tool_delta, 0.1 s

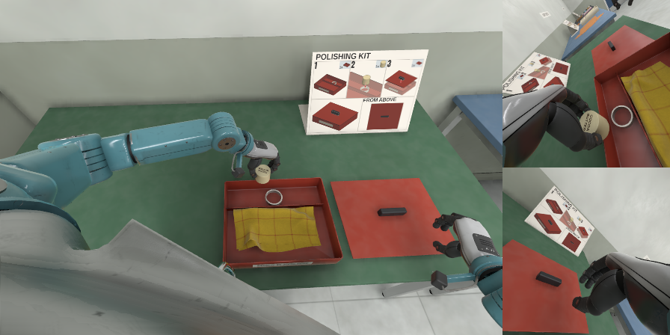R 451 534 188, 14 93 35, 36 -37 86, 28, tips 15 25 124, 24 68 125, 6 68 125. L 37 563 397, 0 100 0, -91 0 -42, 38, tips 15 -18 124, 22 -71 125, 4 -69 125. Base. Camera 675, 0 81 59, 100 0 0

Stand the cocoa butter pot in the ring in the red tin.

R500500500500500500501t500500500i500501500m500500500 L535486502500500514485t503467491i499521494m500512496 B500500500
